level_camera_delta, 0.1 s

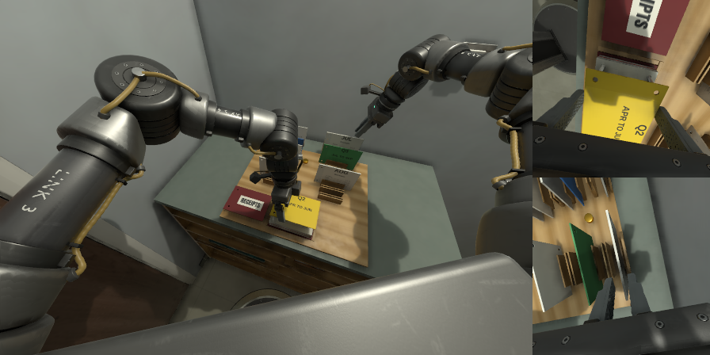R 366 433 581, -29 95 10, 34 0 94, 20. L 67 512 301, 13 99 -4, 34 0 94, 104. Base. Camera 611, 0 78 63, 100 0 0

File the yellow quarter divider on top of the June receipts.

R500503500 L499502500500500500490 B500500500
